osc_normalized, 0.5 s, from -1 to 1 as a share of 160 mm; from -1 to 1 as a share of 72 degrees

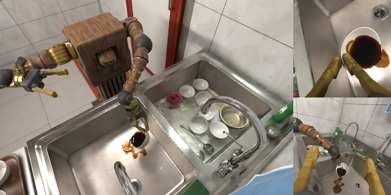R 389 -299 502, 62 78 -7, 78 -63 -2, 100. L 626 -69 198, 52 12 -84, -10 -97 -20, 4. Camera 922 -236 946, -50 31 -81, 57 82 -3

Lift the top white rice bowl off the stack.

[0.000, 0.000, 0.000, 0.000, 0.000, 0.000, -1.00, 0.015, 0.019, 0.180, 0.094, -0.108, -0.034, 1.00]
